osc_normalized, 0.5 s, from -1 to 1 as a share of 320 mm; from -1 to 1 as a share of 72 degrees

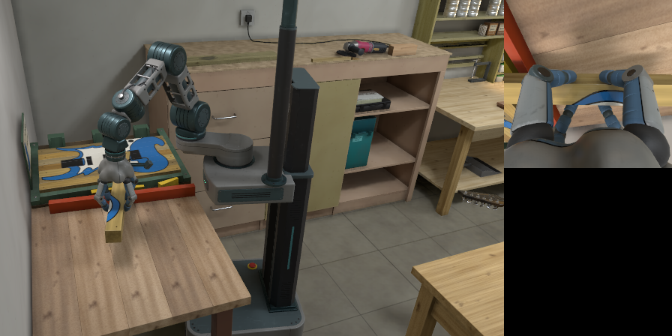R 464 254 932, 5 -1 -100, 69 72 3, 61, tips 0 -40 156, 40 0 157, 0 40 157, -40 0 157. Base. Camera 286 1529 1770, -17 -86 -49, -99 16 6

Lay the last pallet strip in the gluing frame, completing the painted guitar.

[0.190, -0.245, -0.002, 0.007, 0.010, -0.451, 0.42, 0.000, 0.000, 0.000, 0.000, 0.000, 0.000, 0.000, 0.000, 0.000, 0.000, 0.000, 0.000, 0.000, 0.000, 0.000]
